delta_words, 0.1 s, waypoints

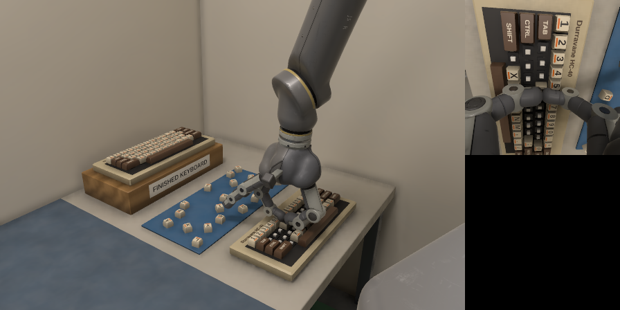R 103 460 697, -5 100 4, -80 -6 59, 0, tips 0 -12 154, 30 120 160, 0 9 157, -30 120 161. Camera 497, 0 41 91, 100 0 0

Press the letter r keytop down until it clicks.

R down 17 away 1 tipaway 0 open 1t500500504i500501499m500498503r500501499
